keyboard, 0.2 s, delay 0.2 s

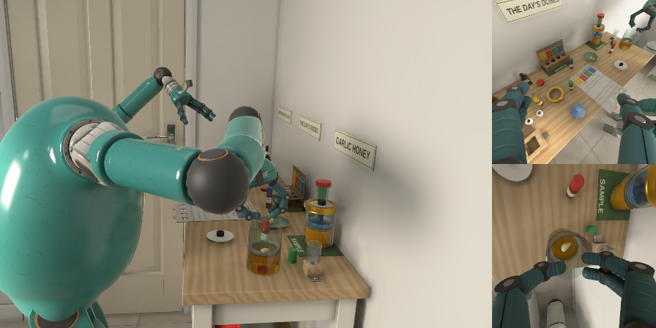R 62 331 847, 25 96 9, 95 -26 16, 20, tips 0 -19 129, 12 18 130, -12 19 131. L -173 175 1439, 66 63 -41, -56 5 -83, 126, tips 0 75 145, 12 -74 147, -12 -74 147. Base. Camera 466, 1 23 97, 100 -4 0

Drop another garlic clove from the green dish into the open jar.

R> d1 r6 w12 e1
